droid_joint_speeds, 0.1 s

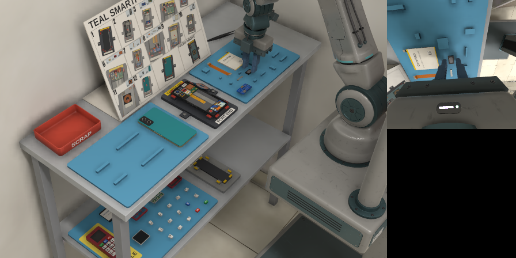R joints 0 27 -15 121 12 33 62, 473 -90 31, 0 0 -100, -100 -7 0, 22. Torso joints 493. Base. Camera -347 1124 1134, 47 -55 -69, -74 -67 4

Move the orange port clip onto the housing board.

[-0.19, -0.18, 0.06, 0.14, -0.25, -0.05, -0.20, 0.80, 0.000, 0.000, 0.000, 0.00]
